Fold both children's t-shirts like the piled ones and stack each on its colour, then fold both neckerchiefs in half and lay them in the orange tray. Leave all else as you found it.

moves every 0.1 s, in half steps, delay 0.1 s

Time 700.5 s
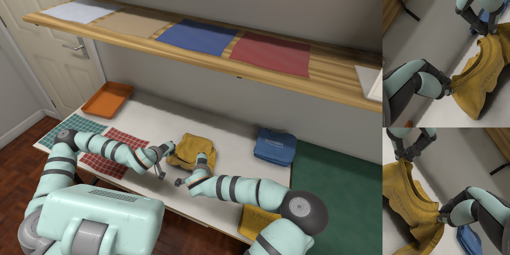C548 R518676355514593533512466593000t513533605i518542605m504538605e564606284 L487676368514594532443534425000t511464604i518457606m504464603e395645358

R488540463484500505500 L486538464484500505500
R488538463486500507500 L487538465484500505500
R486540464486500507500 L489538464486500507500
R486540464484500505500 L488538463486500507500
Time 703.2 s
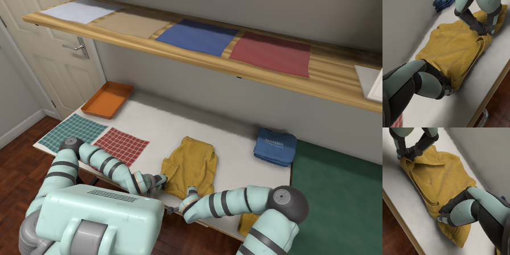C548 R509706330501600500511500599000t513534605i518542605m504538605e564618292 L477706343500600500437500422000t511464604i518458606m504464603e394657357

R495506484500494500500 L492506484500506500500
R497504488 L495502489
hold
hold
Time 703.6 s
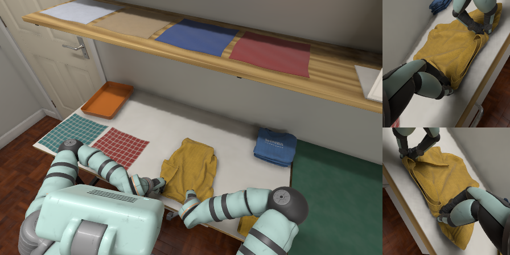C548 R508708327501600500508500600000t513534605i518542605m504538605e564619292 L476707340501600500435500424000t511464604i518458606m504464603e394658356

hold
Rt505539475i496474484 Lt507465477i496527484
Rt503526486i498486492m500496495 Lt505477487i498515492m500499499
Rt500501497i499508500m500513501 Lt502501498i499493500m499485502
Rt499484500i500518501m500520501 Lt502519501i499486500m499474504
Rt500480500i500520499m501518500 Lt502524502i500481499m499479503
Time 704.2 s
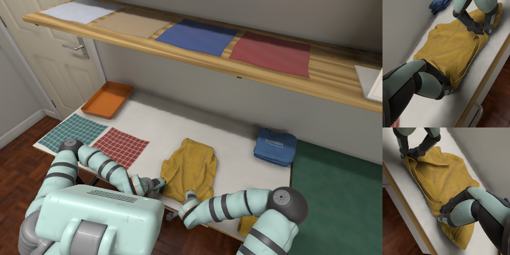C548 R508708327500600500508500600000t513534603i518547605m502545605e564619292 L476707340500600500435500424000t511464603i518453606m503457603e394658356

Rt500481500i500517498m501515499 L499498498t502521501i500482498m501485500
Rt500492500i500506499m501507499 Lt500508500i500489499m501491499
Rt500499500m500503500 Lt500501500i500498500m501496500
Ri500498501 Li500502501m500500501
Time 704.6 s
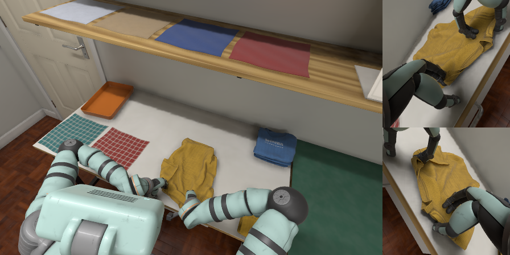C548 R508708327501600500508500600036t513515604i518564604m503562605e564619293 L476707340500600500435500424037t513485604i518435604m503437605e394658356

Li500503501
Lt500499500
Lm500501500
R499496498 L501496497
R499494498 L501494497
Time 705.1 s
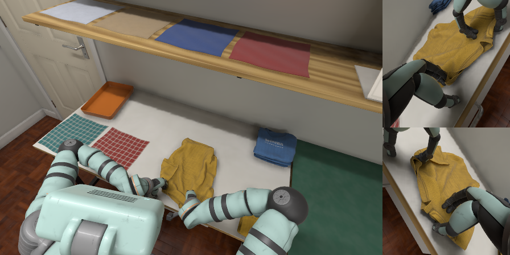C548 R508708327501600500508500600034t513516604i518562605m503562605e564619293 L476707340500600500435500424034t513484605i518437605m503438606e394658356

hold
R501494497
L499494498
hold
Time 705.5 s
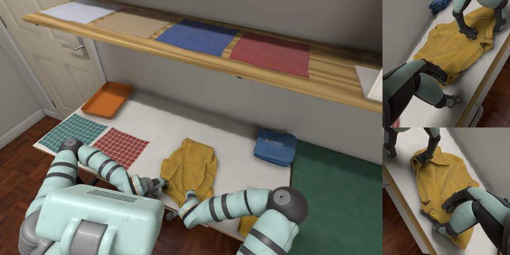C548 R508707327501600500508500600034t513516604i518562605m503562605e564619292 L476707340500600500435500424034t513484605i518438605m503438606e394658357

R499496498
L501496497
hold
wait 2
R501484497 L499484498
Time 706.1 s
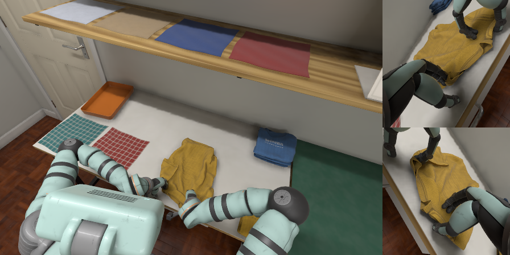C548 R508707327501600500508500600034t513516604i518562605m503562605e564619292 L476706340500600500435500424034t513484605i518438605m503438606e394657357

R499470498 L499472498
R499466498 L501466497
R501468497 L501466497
R501468497 L501468497
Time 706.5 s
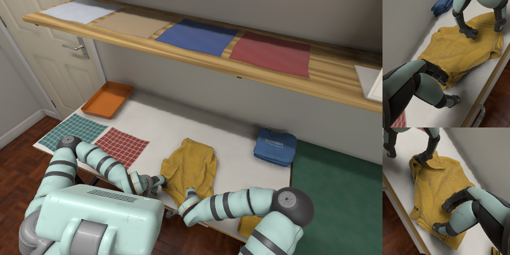C548 R508701327501600500508500600034t513516604i518562605m503562605e565615290 L476701340501600500435500424034t513484605i518438605m503438606e394654357

R502470499500498500500 L498470501500502500500
R519478504501486502500 L489476517502514499500
R540484510504474502500 L479486533502526496500
R548488512504468502500 L475490542502530496500
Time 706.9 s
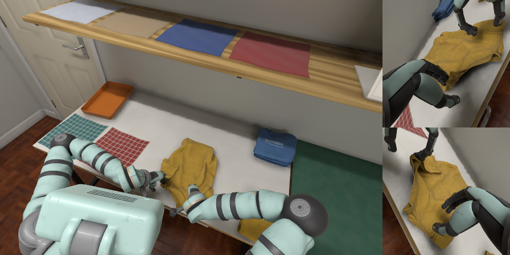C548 R511696328500600501501499600034t513516604i518562605m503562605e568611284 L474696343501600500429501429034t513484605i518437605m503438606e390650356

R550490510506468501500e545506437 L475490542502532496500
R550490510506468501500e535502441 L475488542501532494500
R548488512503468501500 L474488541501532494500
R548488512503468501500 L474490541502532496500
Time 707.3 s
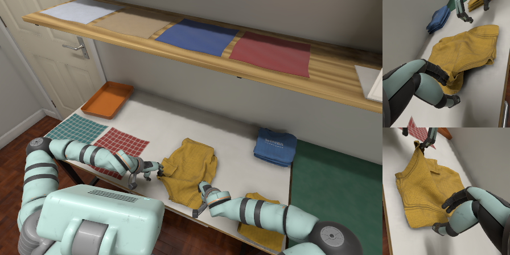C548 R522694331498600504476496597034t513516604i518562605m503562605e579613270 L469694353505600500414504448034t513484605i518437606m503438606e374648350

R547488510504468502500e510494465 L474490541502532496500
R546490508504468502500e504488473 L477490541504532495500
R544490509504470502500e496482486 L479490540504530495500
R545488514504472499500e509506485 L476490540502530496500
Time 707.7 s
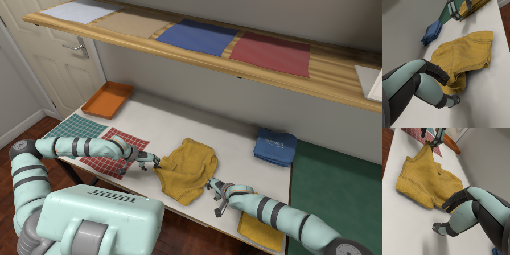C548 R532692334494600505454493588034t513516604i518562605m503562605e582611261 L464692363508600500405508471034t513484605i518437606m503438606e365645345

R546488515506470498500e531550478 L476490540502530496500
R545488511506468501500e537572476 L476490540502530496500
R548488507504466502500e528564484 L477488541502532496500
R548488507504466502500 L477488541502532496500i500501499
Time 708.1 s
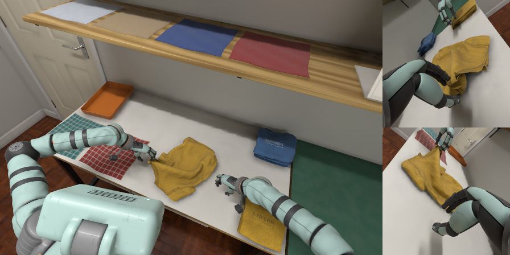C548 R543690337493599507435490575034t513516604i518562605m503562605e587619256 L458690372512599499401512493034t513484605i518437606m503438606e363646343

R545488511505468504500 L474490541502532496500
R529492507504478502500 L481492526502524496500
R510494501 L492496510
R501496497 L497496499i500500501
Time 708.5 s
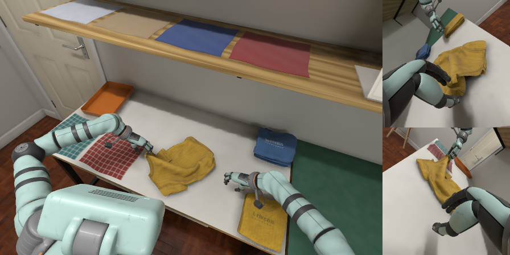C548 R551689340489599508422486561034t513516604i518562605m503562605e589627255 L454689380515599498402515513033t513484605i518438605m503438606e365649345

hold
hold
hold
hold
hold
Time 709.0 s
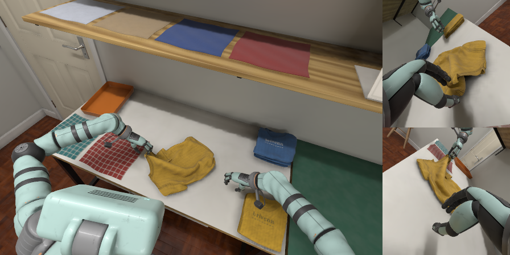C548 R551689340489599508422486561034t513516604i518562605m503562605e589627255 L454689380514599498402515513033t513484605i518438606m503438606e365649345

hold
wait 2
Re503512505
Re506528501 Le505502504
Re508540497
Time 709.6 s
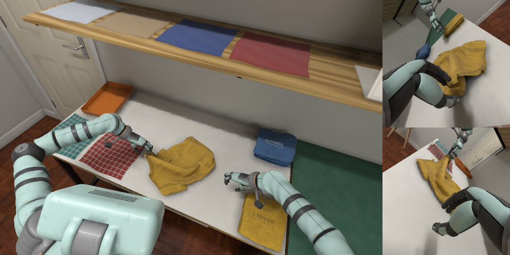C548 R551689339489599508422486561034t513516604i518562605m503562605e590628255 L454689380514599498402514513033t513484605i518438606m503438606e365649345

Re509546499
Re507546500
Re506548501
Re504548502
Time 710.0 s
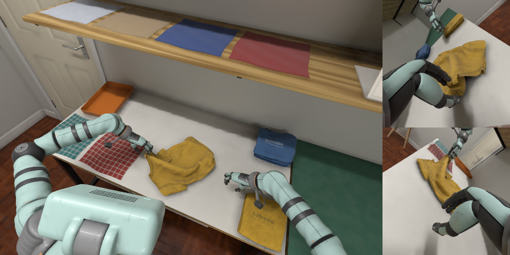C548 R551689340489599508422487561034t513516604i518562605m503562605e592637253 L454689380514599498402514513033t513484605i518438606m503438606e365649345

Re502552503
Re501554504
hold
Re499518506
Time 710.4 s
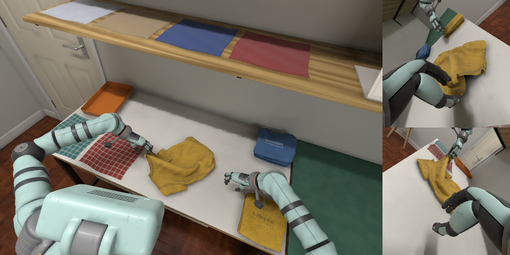C548 R551689339489599508422487561034t513516604i518562605m503562605e592647253 L454689380514599498402514513033t513484605i518438606m503438606e365649345

hold
hold
hold
R493498500
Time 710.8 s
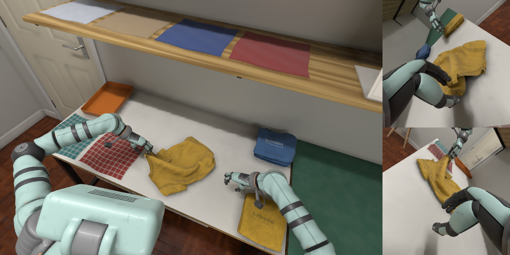C548 R551689339489599508422486561034t513516604i518562605m503562605e592649253 L454689380514599498402514513033t513484605i518438606m503438606e365649345

R458504506499500498500
R421510511498502497500
R404510515497502495500
R402510514497502495500
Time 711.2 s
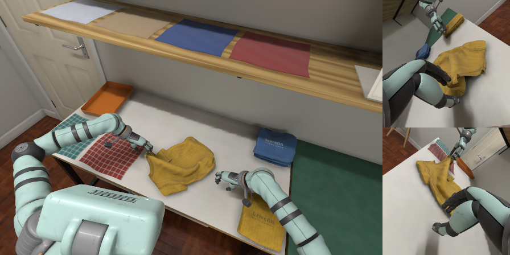C548 R539691341491599507422489562034t513516604i518562605m503562605e591650257 L454689380514599498402514513033t513484605i518438606m503438606e365649345

R403510513498504497500
R405510512498504497500
R405512512498502497500
R405512512498502497500
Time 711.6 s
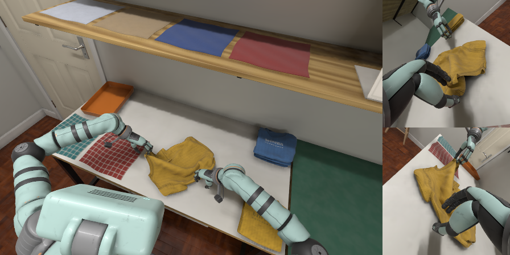C548 R515694345495600504423494564034t513516604i518562605m503562605e584652275 L454689380514599498402514513033t513484605i518438606m503438606e365649345

R406512514498502497500
R411512513498502497500
R433518508
R460526505
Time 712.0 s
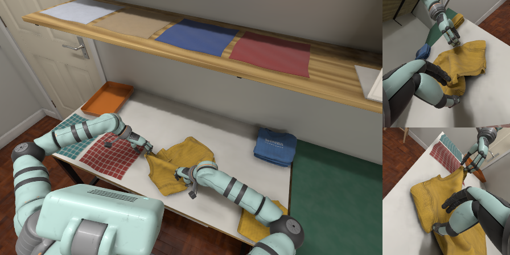C548 R497699348498600502424497565034t513516604i518562605m503562605e574654288 L454689380514599498402515513033t513484605i518438606m503438606e365649345

R473528503
R478528503
R486520500
R496512498
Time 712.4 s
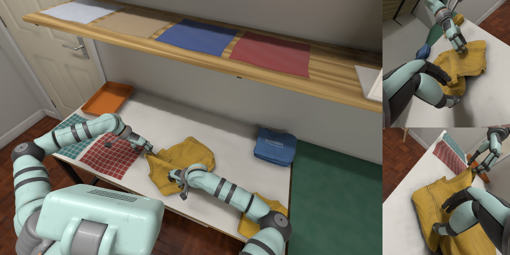C548 R492704349498600502424497565034t513516604i518562605m503562605e571658291 L454689380514599498402514513033t513484605i518438606m503438606e365649345

R501510497
R501508497
R501508497
R501508497
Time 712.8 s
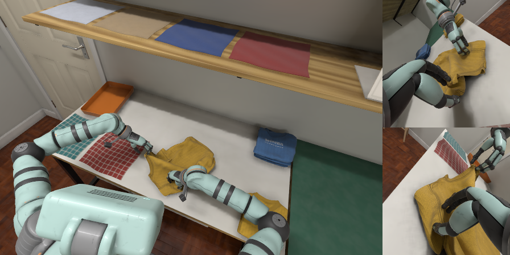C548 R491707349498600502424497565034t513516604i518562605m503562605e570660291 L454689380514599498402515513033t513484605i518438606m503438606e365649345

R501504497
hold
Rt500500501
hold
R505502497500502500500 L502498496
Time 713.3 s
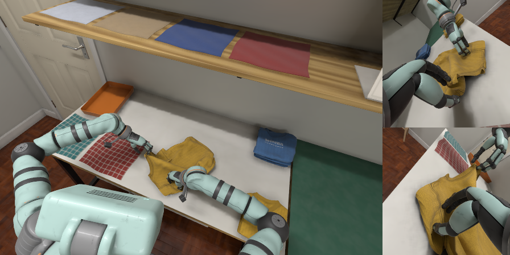C548 R491708349498600502424497565034t513516604i518562605m503562605e570661291 L454689380514599498402515513033t513484605i518438606m503438606e365649345

R517502489500504500500 L511502483501492502500
R528502481500508500500 L519508471501484504500
R535502477500510500500 L523508466501482504500
R538502478500508500500 L524508467499482503500
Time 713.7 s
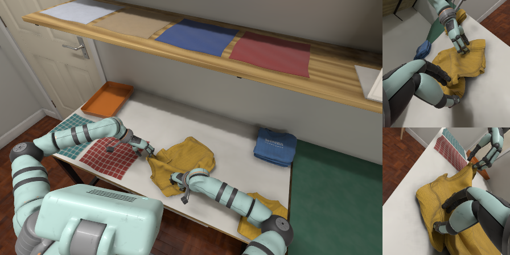C548 R495708347498600502427497568032t513518605i518562605m503562605e573660289 L456691376512599499401512505033t513484605i518438606m503438606e365648344

R536502479500508500500t500497500 L522510469499484503500
R535502480500510500500 L521510467499484503500
R535502480500510500500t500496500 L521510467499482503500
R535500477500508500500t500495500 L524510467501482504500
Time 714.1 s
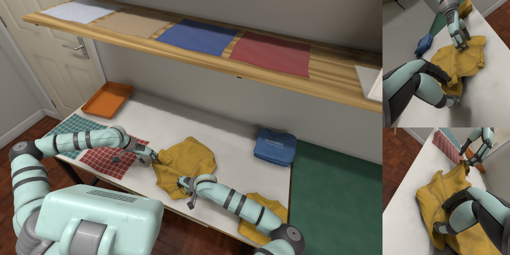C548 R503708343498600502432497573032t513519604i518562605m503562605e578660282 L461693369510599500401510492033t513484605i518438606m503438606e365647344

R535500477500508500500 L523510466501482504500
R536500479500510500500 L521510467499482503500
R535500480500510500500m501500500 L521508470499482503500
R533500481500510500500m501500501 L521510470498482504500
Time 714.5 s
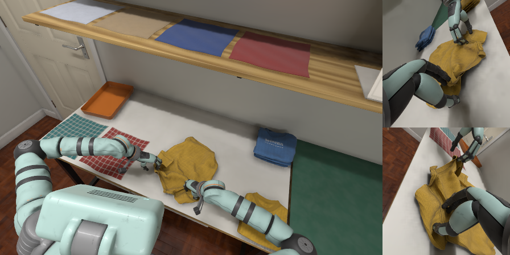C548 R510708339498600503437497578034t513516604i518562605m503562605e583658275 L466696362507600501403507478033t513484605i518438606m503438606e367647346

R533500481500510500500 L521510470498482504500
R531500482500512500500 L521510470499482503500
R532500484500512500500t499498501 L521508470499482503500
R534500483500510500500 L520508472498482504500
